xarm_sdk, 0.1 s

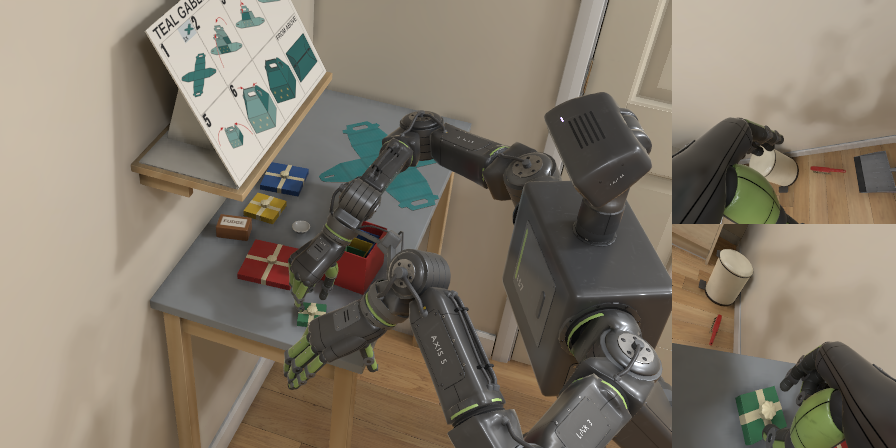R 449 -179 899, 5 -2 -100, 83 56 3, 24, tips 14 20 124, 15 74 125, 6 43 74, -10 40 66, -21 39 59. L 452 169 1114, 0 0 -100, -100 0 0, 96, tips 15 12 123, 21 -106 124, 4 -106 125, -13 -107 122, -28 -104 102. Base. Camera 573 978 2086, -11 -75 -65, -99 10 5
right.set_servo_cartesian([448.7, -178.8, 898.7, 178.3, 2.7, 124.1])
right.set_gripper_position(211)
right.move_thumb(14.5, 19.8, 124.1)
right.move_index(15.0, 74.2, 125.5)
right.move_middle(5.8, 43.2, 74.0)
right.move_ring(-10.3, 40.1, 66.0)
right.move_little(-21.5, 39.1, 59.4)
left.set_servo_cartesian([452.5, 168.8, 1114.4, 179.9, 0.0, -90.0])
left.set_gripper_position(850)
left.move_thumb(15.1, 12.0, 123.1)
left.move_index(21.1, -105.6, 124.2)
left.move_middle(4.0, -106.2, 125.3)
left.move_ring(-12.5, -106.9, 121.5)
left.move_little(-28.1, -104.4, 102.2)
base.move(0.0, 0.0, 0.0)

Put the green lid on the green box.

right.set_servo_cartesian([448.8, -177.8, 892.6, 177.6, 2.5, 123.6])
right.set_gripper_position(173)
right.move_thumb(15.5, 24.8, 124.1)
right.move_index(15.0, 69.2, 125.5)
right.move_middle(5.8, 43.3, 74.2)
right.move_ring(-10.4, 40.4, 66.0)
right.move_little(-21.5, 39.3, 59.1)
left.set_servo_cartesian([452.5, 168.6, 1114.4, 179.8, 0.0, -90.0])
